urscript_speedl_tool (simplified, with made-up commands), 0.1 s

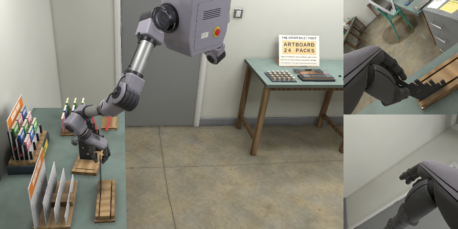R -21 567 2187, -26 80 53, -77 -51 39, 96, tips 15 -12 123, 26 105 124, 5 106 125, -16 106 122, -40 102 103. L -278 1012 1293, 0 100 0, -99 1 -10, 16, tips 15 -31 124, 22 -62 126, 5 -62 125, -12 -63 122, -32 -64 110. Base. Camera 1189, 3 50 87, 100 -6 0

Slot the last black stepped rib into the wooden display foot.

right: speedl(in_tool([0.000, 0.000, 0.000, 0.00, 0.00, 0.00]), a=5)
right: rq_move(0)
right: set_thumb([0.000, 0.000, 0.000])
right: set_index([0.000, 0.000, 0.000])
right: set_middle([0.000, 0.000, 0.000])
right: set_ring([0.000, 0.000, 0.000])
right: set_little([0.000, 0.000, 0.000])
left: speedl(in_tool([-0.003, -0.004, 0.071, 0.00, 0.00, 0.00]), a=5)
left: rq_move(211)
left: set_thumb([0.000, 0.000, 0.000])
left: set_index([0.000, 0.000, 0.000])
left: set_middle([0.000, 0.000, 0.000])
left: set_ring([0.000, 0.000, 0.000])
left: set_little([0.000, 0.000, 0.000])
set_base([0.000, 0.000, 0.00])
